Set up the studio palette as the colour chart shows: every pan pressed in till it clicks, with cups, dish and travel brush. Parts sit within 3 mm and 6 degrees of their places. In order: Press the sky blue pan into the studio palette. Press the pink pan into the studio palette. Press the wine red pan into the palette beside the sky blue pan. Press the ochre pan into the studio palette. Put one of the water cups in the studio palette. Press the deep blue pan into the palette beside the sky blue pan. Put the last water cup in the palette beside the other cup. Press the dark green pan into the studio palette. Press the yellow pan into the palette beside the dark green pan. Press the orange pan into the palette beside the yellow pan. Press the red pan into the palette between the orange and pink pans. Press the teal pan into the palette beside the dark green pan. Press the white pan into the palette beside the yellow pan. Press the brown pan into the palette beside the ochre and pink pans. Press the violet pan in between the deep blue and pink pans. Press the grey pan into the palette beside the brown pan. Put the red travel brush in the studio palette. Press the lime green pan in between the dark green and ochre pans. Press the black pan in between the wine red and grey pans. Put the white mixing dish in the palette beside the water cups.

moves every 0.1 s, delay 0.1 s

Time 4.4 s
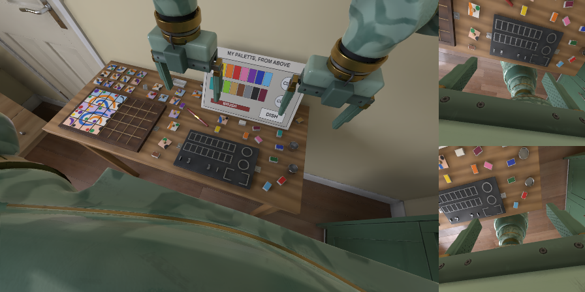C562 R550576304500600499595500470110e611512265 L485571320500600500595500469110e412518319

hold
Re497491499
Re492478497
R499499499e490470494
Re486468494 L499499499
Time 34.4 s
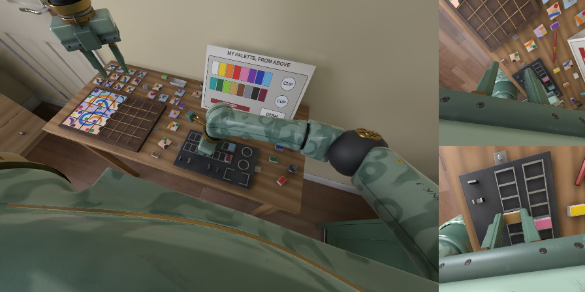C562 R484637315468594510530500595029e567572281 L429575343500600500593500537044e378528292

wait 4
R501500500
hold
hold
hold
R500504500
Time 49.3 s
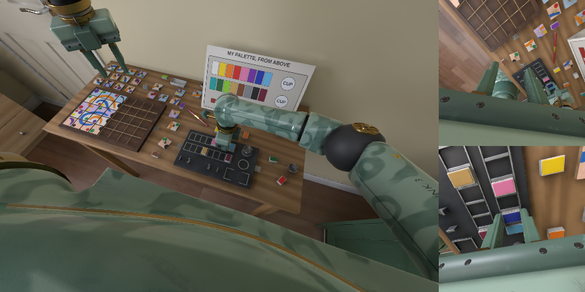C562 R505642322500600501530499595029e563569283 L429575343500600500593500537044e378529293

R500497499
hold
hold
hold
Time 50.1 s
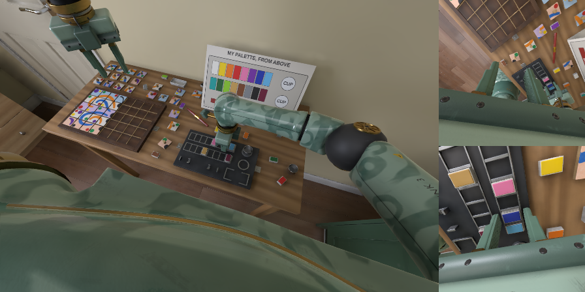C562 R505641322500600500530500595037e564569283 L429575343500600500593500537044e378528292

R501499499
R501494499
R502488499500501500500
R510484496500505500500
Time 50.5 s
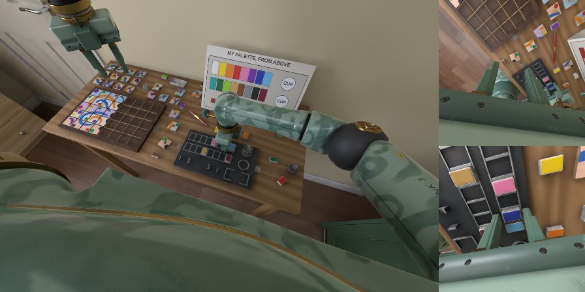C562 R506640322500600500530500595037e565568283 L429575343500600500593500537044e378528292

R521483492500510500479
R537488486500518500500
R551495481500524500500
R559499478499527500500
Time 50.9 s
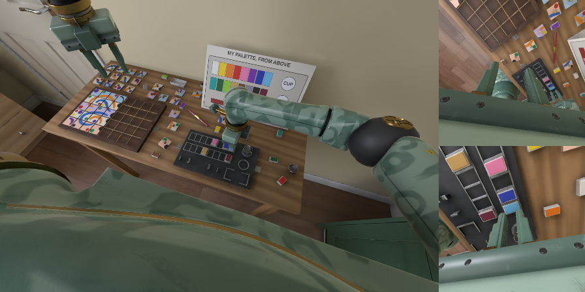C562 R515634319500600501544499590016e576564283 L429575343500600500593500537044e378528292

R560500477499528500500
R560500477499528500500
R561501477499528500500
R561501477500528500500
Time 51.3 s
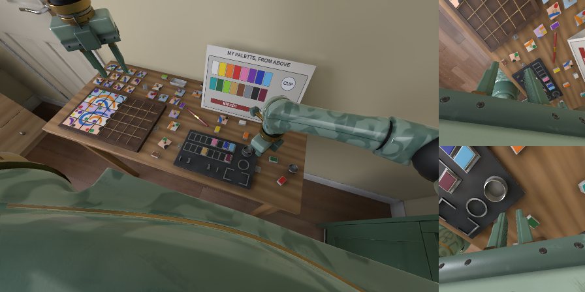C562 R540634310500600501576499565016e600561273 L429575343500600500593500537044e378528292

R559501477500528500500
R549501480499523500500
R537501485499517500500
R521501492499510500500
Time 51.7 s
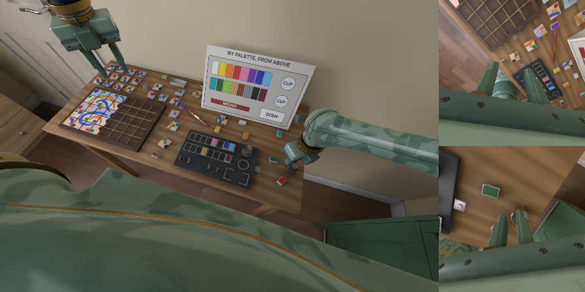C562 R566634300500600501596500528016e620558254 L429575343500600500593500537044e377528292

R508501497
R502501499
hold
hold
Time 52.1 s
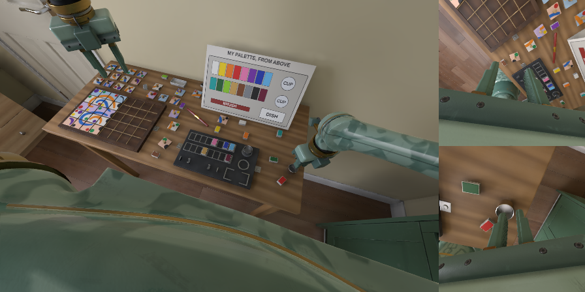C562 R570635299500600500598500522016e621558252 L429575343500600500593500537044e378528292

hold
R499505500
R500512500
R500519499
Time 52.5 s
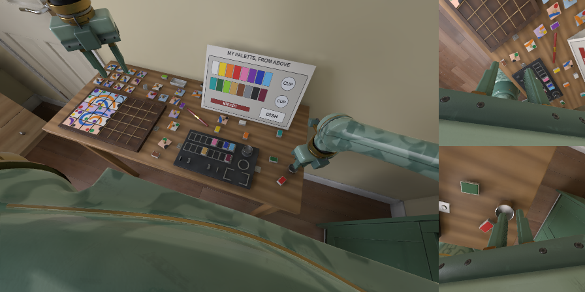C562 R570637299500600500597500522016e621559253 L429575343500600500593500537044e378528292

R500522499
R500515500
R500506500501501500484
R500501500
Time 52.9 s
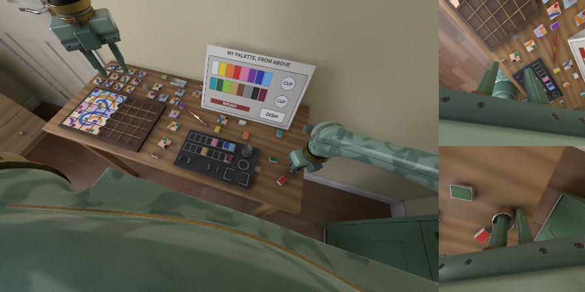C562 R570644299500600500598500522016e619562253 L429575343500600500593500537044e378528292

R500500499500500500500
hold
R500499499
R500491499
R498480500
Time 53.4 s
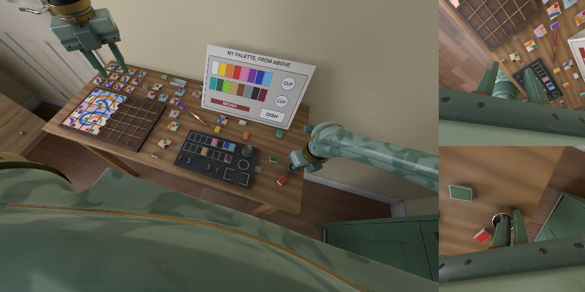C562 R570643298500600500598500522006e620562252 L429575343500600500593500537044e378528292

R490473501
R478473502
R462481504
R449492506
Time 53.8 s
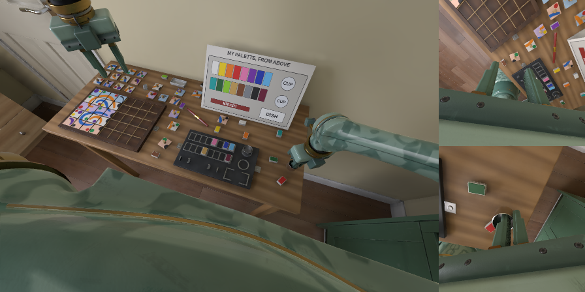C562 R565634299500600500598500522006e619558255 L429575343500600500593500537044e378528292

R442498507
R441500506
R443500505
R449501505
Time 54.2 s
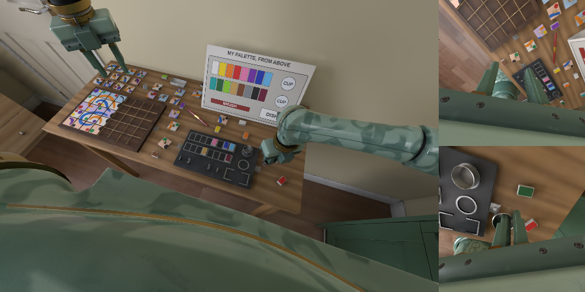C562 R538632302501600499598500522006e600560273 L429575343500600500593500537044e378528292

R464505503
R480509501
R493509500
R499507500
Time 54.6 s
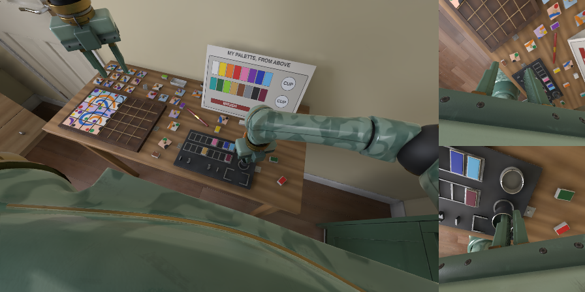C562 R525635303500600500598500522006e591563278 L429575343500600500593500537044e378528292

hold
hold
hold
R501505499
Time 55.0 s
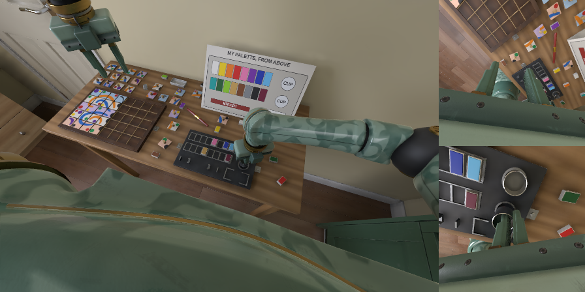C562 R525636303500600500598500522006e591564277 L429575343500600500593500537044e378528292

R501511499
R501511499
R500508499
R500507500
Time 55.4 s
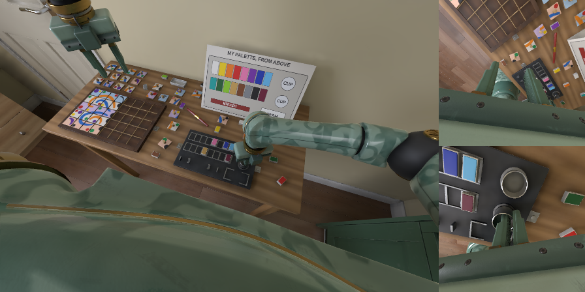C562 R525640303500600500598500522006e590566276 L429575343500600500593500537044e378528292

R500506500
hold
hold
hold
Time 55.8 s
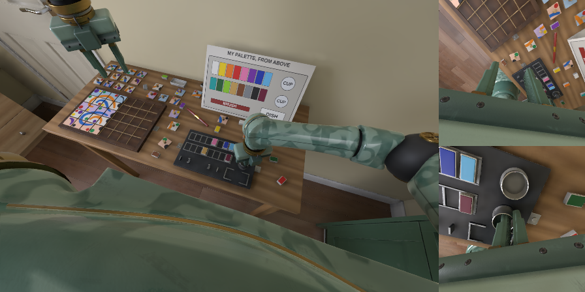C562 R525641303500600500598500522006e590567276 L429575343500600500593500537044e378528292

R500504499500500500510
R500504499500500500507
R500502500
hold
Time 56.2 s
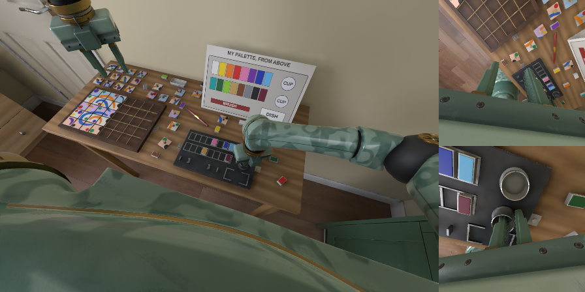C562 R525642303500600500598500522013e590568276 L429575342500600500593500537044e378528292

R500496499
R500491499
R500482500
R500471500
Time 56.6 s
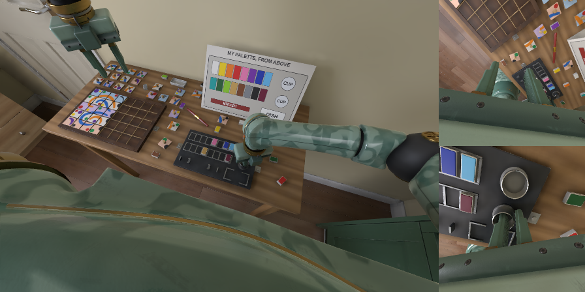C562 R525638302500600500598500522013e591565277 L429575343500600500593500537044e378528292

R500470500
R500478500
R500488500
hold
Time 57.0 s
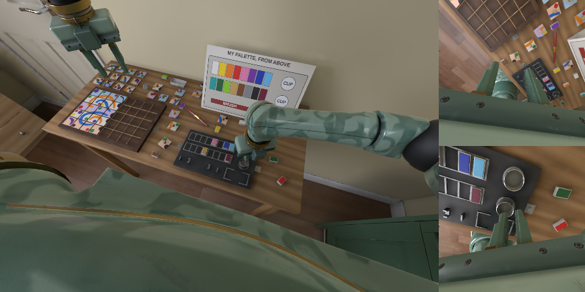C562 R525629303500600500598500522013e592559279 L429575343500600500593500537044e378528292

hold
hold
B500502499
B500508495
B499516489
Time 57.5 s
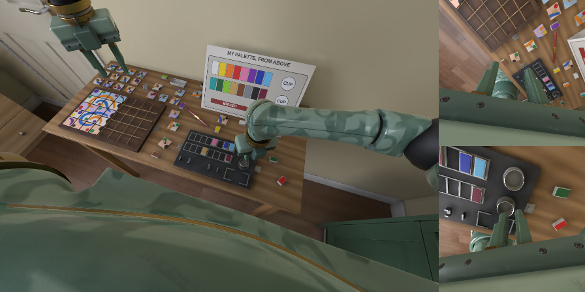C562 R525629303500600500598500522013e591559279 L429575343500600500593500537044e377528292

B498524484
B498532479
B499538475
B499542472
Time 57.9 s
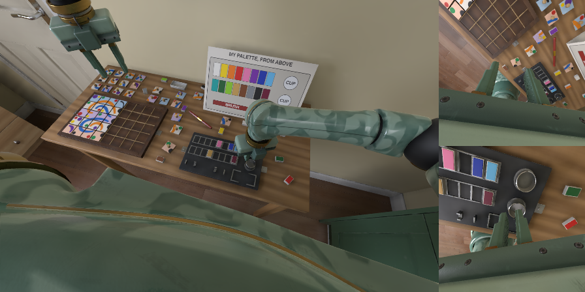C562 R525629303500600500598500522013e592559279 L429575343500600500593500537044e378528292

B498546470
B498548469
R499499499 B498547469
B498545471
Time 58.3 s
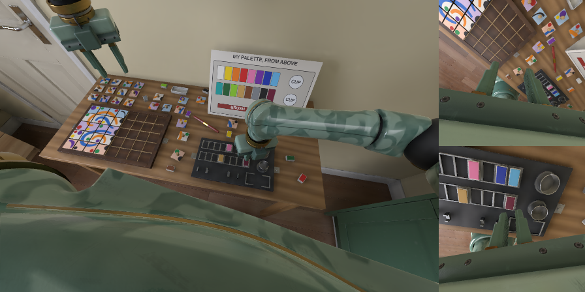C562 R525629303500600500598500522013e594559279 L429575343500600500593500537044e380528290

B498542473
B499537476
B499530480
B499523485
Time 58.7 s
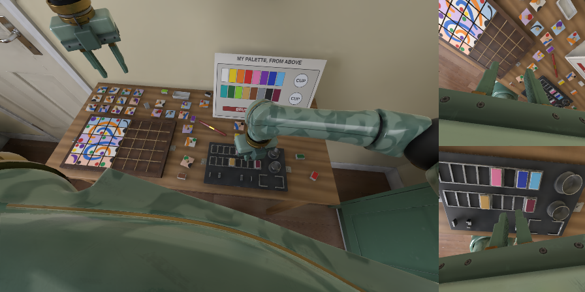C562 R525628303500600500598500522013e593559278 L430575343500600500593500537044e378528292

B499515490
hold
hold
hold
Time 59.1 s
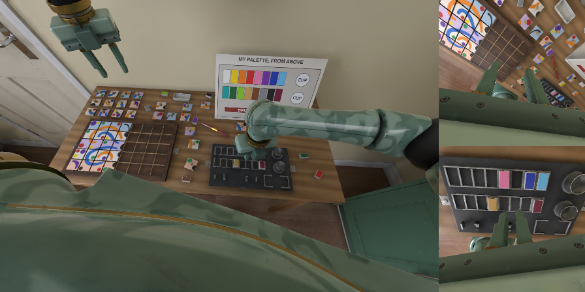C562 R525628303500600500598500522013e592559279 L429575343500600500593500537044e378528292

hold
hold
hold
hold
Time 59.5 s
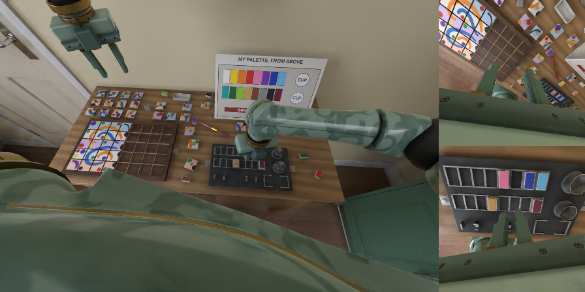C562 R525628303500600500598500522013e592559279 L429575343500600500593500537044e378528292

R507504501500501500524
R517509502
R536512505500503500500
R554512509500505500500
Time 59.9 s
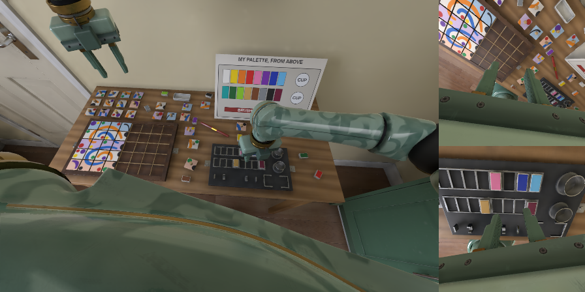C562 R533632304500600500598500520037e598560275 L429575343500600500593500537044e378528292

R565508511500505500500
R569503511500506500500
R570500511500506500500
R568501511500506500500
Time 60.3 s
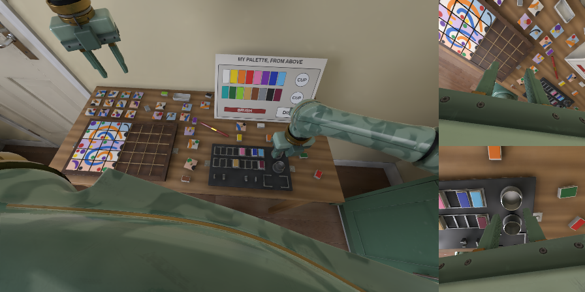C562 R562634309500600500599500511037e613558262 L429575343500600500593500537044e378528292

R557505509500505500500
R543509507500504499500
R525510504
R509508501
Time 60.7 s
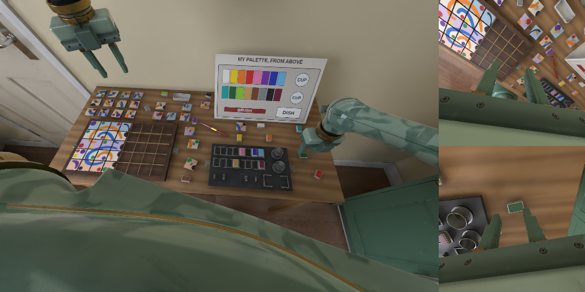C562 R581637313500600500600500505037e618558256 L429575343500600500593500537044e378528292

hold
hold
hold
R500500500
R500501500
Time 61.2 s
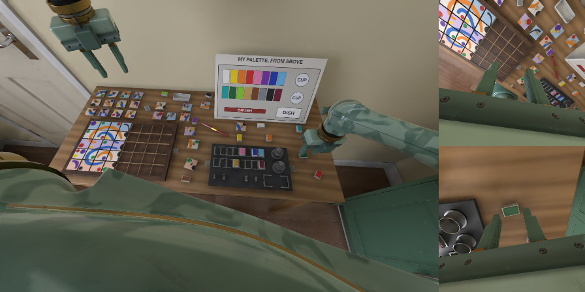C562 R582638313500600500600500506037e619559256 L429575343500600500593500537044e378528292

R499506500
R499511500500501500500
R499513499
R500511499
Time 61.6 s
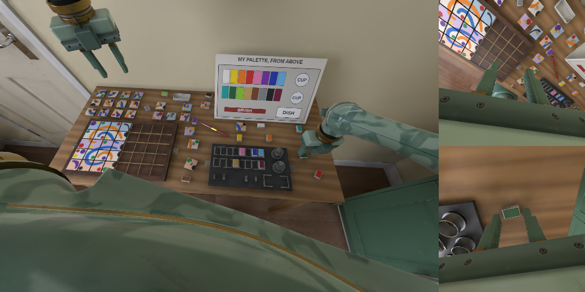C562 R581642313500600500600500505037e617561256 L429575343500600500593500537044e378528292

R500507500
R500504500501500500463
hold
hold
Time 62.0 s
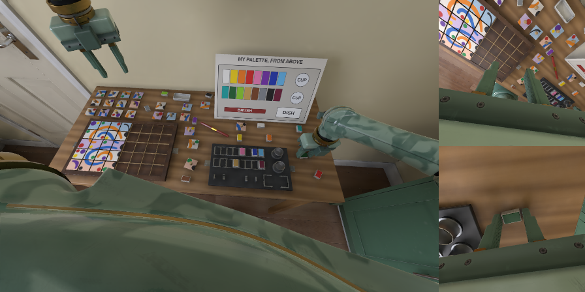C562 R581645313500600500600500505029e617562256 L429575343500600500593500537044e378528292

hold
R500498500
R500489500
R498479499500499500500
R489471498499494500500
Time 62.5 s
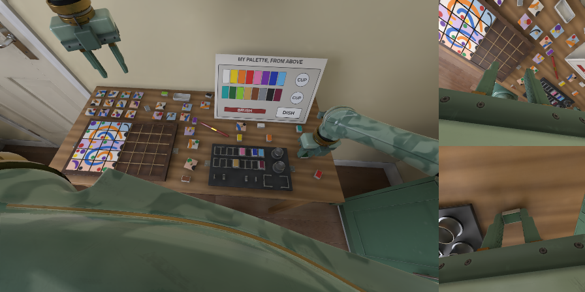C562 R581642313500600501600500505029e618560255 L429575343500600500593500537044e378528292

R476470498499487500500
R458480496500477500500
R443492494500470500500
R436498493499466500500
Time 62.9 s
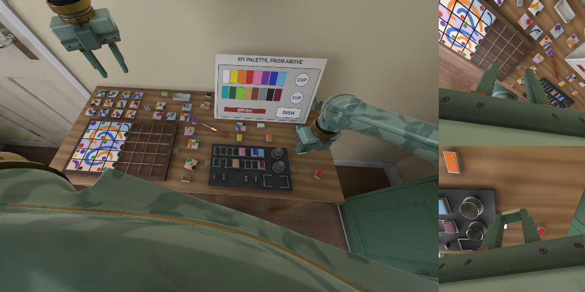C562 R568632311500600501595500530029e614558262 L429575343500600500593500537044e378528292

R434499493499465500500
R433499493500464500500
R433499492500464501500
R433500492500465501500
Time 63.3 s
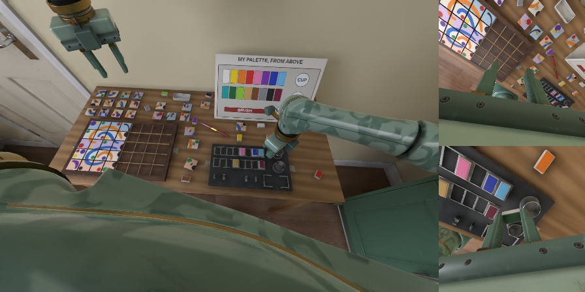C562 R539632308500600500567500575029e598561274 L429575343500600500593500537044e378528292

R434500493500465500500
R437500493500466500500
R444502493500470501500
R461506495501479501500
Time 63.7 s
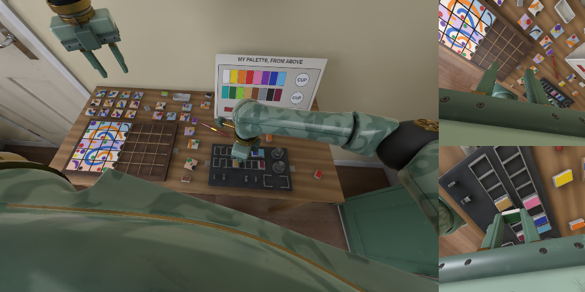C562 R512632305500600499521501598029e577564282 L429575343500600500593500537044e378528292

R479509497501489500500
R492510499500496500500
R498508500
R500505500
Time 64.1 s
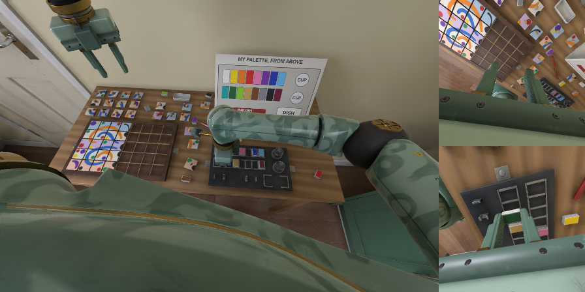C562 R503636304500600500505500600029e571567282 L429575343500600500593500537044e378528292

hold
hold
hold
R499506499
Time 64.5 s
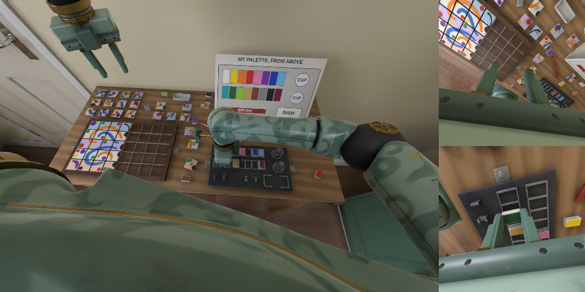C562 R503637304500600500506500600029e571568282 L429575343500600500593500537044e378528292

R499513499
R499514499
R499512499
R500510500
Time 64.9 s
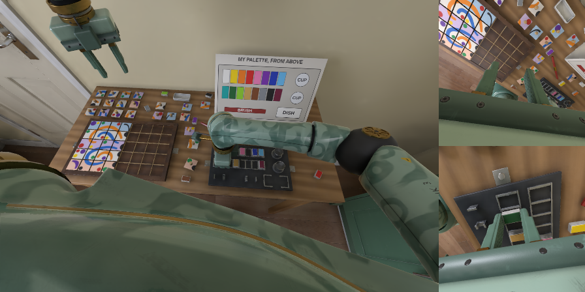C562 R502642304500600500506500600029e569571281 L429575343500600500593500537044e378528292

R500509500
R501503499
R501498499
R500497499
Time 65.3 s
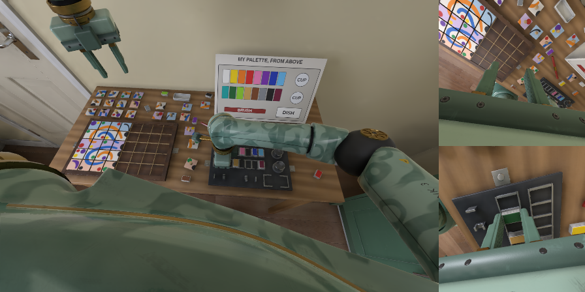C562 R503642304500600500506500600029e570571281 L429575343500600500593500537044e378528292

hold
R500496500
hold
R500496499500500500510
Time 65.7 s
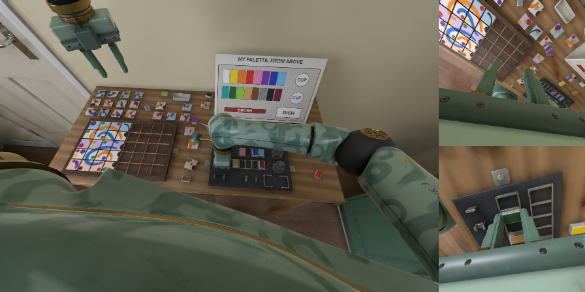C562 R502642303500600500506500600029e570571281 L429575342500600500593500537044e378528292

R500496499500500500508
hold
R501500500
R501500500
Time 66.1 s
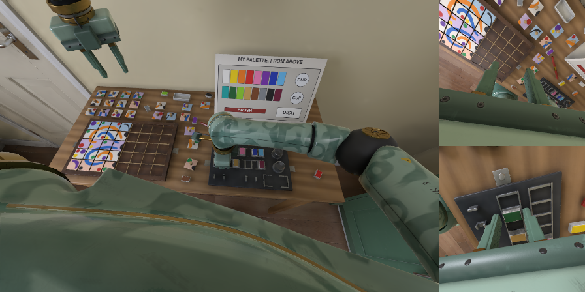C562 R502641304500600500506500600037e570571281 L429575343500600500593500537044e378528292

R500494500
R501488502
R507484511
R515483523
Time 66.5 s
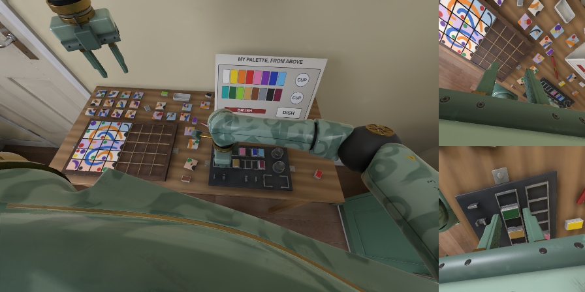C562 R504637306500600500506500600037e571568282 L429575343500600500593500537044e378528292

R526489542500501500500
R534497555
R532504552500501500500
R525509540
